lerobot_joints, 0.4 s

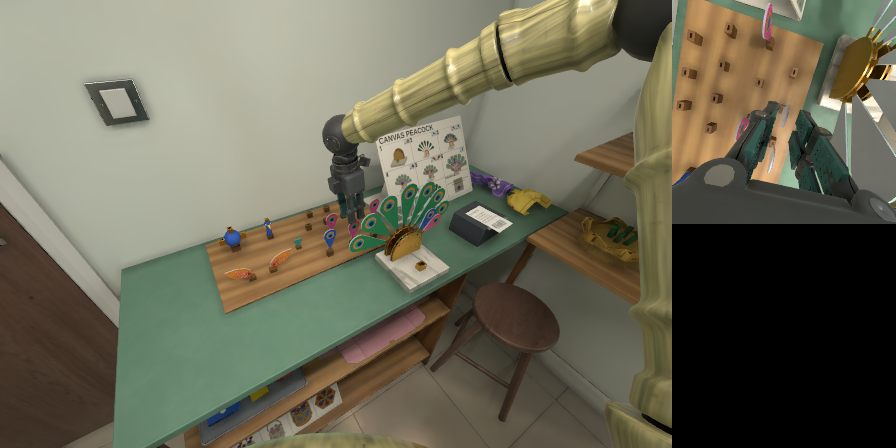R joints 133 15 42 100 -58 -61 119, 752 -47 143, 9 -14 -99, -87 -50 0, 26. Torso joints 497. Base. Head 0 39. Camera 136 0 597, 78 0 -63, 0 -100 0
{"j1.pos": 132.7, "j2.pos": 15.2, "j3.pos": 41.7, "j4.pos": 100.1, "j5.pos": -57.9, "j6.pos": -61.4, "j7.pos": 118.8, "grip.pos": 23, "t1.pos": 496.8, "forward.pos": 0.0, "left.pos": 0.0, "turn_left.pos": 0.0, "pan.pos": -0.1, "tilt.pos": 38.9}

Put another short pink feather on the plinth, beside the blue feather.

{"j1.pos": 132.3, "j2.pos": 14.9, "j3.pos": 41.2, "j4.pos": 100.3, "j5.pos": -58.2, "j6.pos": -60.6, "j7.pos": 119.0, "grip.pos": 23, "t1.pos": 496.7, "forward.pos": 0.0, "left.pos": 0.0, "turn_left.pos": 0.0, "pan.pos": -0.1, "tilt.pos": 38.9}
